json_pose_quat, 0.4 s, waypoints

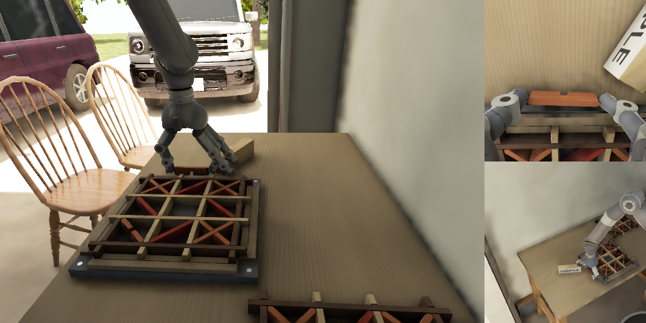R 552 -95 40, 2 -2 -100, 75 -67 3, 91, tips 0 -60 176, 30 110 168, 0 54 178, -30 111 168. Base. Camera 263 -755 396, 51 74 -44, 82 -58 -3
{"arm": {"position": [0.552, -0.095, 0.040], "rotation": [0.012, 0.913, 0.409, 0.005], "gripper": 0.091, "thumb": [0.000, -0.060, 0.176], "index": [0.030, 0.110, 0.168], "middle": [0.000, 0.054, 0.178], "ring": [-0.030, 0.111, 0.168]}, "base": [0.000, 0.000, 0.000]}

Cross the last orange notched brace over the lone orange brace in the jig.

{"arm": {"position": [0.522, -0.044, 0.093], "rotation": [0.013, 0.913, 0.408, -0.004], "gripper": 0.076, "thumb": [0.000, -0.056, 0.176], "index": [0.030, 0.111, 0.168], "middle": [0.000, 0.048, 0.178], "ring": [-0.030, 0.115, 0.165]}}
